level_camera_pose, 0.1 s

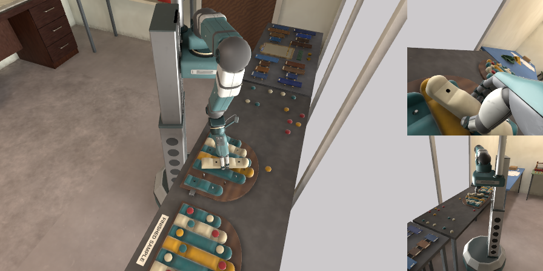R 115 915 674, 17 98 -3, 1 -3 -100, 40, tips 14 19 124, 21 74 125, 4 75 125. Base. Camera 997, 2 74 67, 100 -2 0
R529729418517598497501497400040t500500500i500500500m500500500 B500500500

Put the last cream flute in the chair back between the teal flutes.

R529729418517598497502497400026t501518496i500489498m500493498 B518499450
